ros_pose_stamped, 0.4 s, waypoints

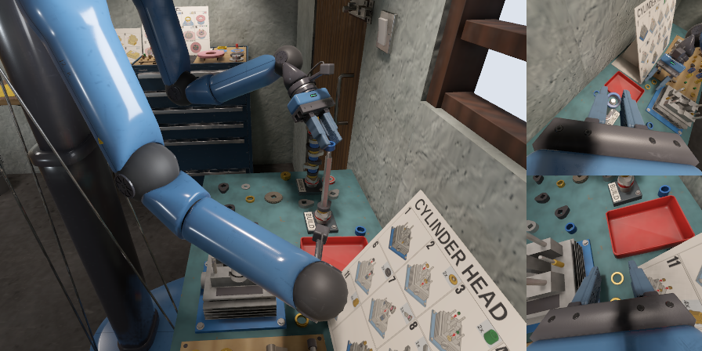R 444 -286 52, 3 67 -74, 100 -5 0, 50. L 516 -47 249, 40 -65 -64, -85 -53 0, 25. Base. Camera 365 -721 589, -1 84 -54, 100 -1 -2
right_pose: {position: {x: 0.4437, y: -0.2863, z: 0.0518}, orientation: {x: -0.676, y: -0.644, z: -0.260, w: 0.246}}
right_gripper: {position: 0.0504}
left_pose: {position: {x: 0.5157, y: -0.0470, z: 0.2487}, orientation: {x: 0.792, y: -0.441, z: 0.370, w: 0.205}}
left_gripper: {position: 0.0251}
base: {forward: 0.0000, left: 0.0000, turn_left: 0.000}

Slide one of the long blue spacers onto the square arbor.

right_pose: {position: {x: 0.4437, y: -0.2864, z: 0.0517}, orientation: {x: -0.676, y: -0.644, z: -0.260, w: 0.246}}
left_pose: {position: {x: 0.5162, y: -0.0499, z: 0.1504}, orientation: {x: 0.792, y: -0.441, z: 0.369, w: 0.205}}
left_gripper: {position: 0.0000}
base: {forward: 0.0001, left: -0.0001, turn_left: 0.000}
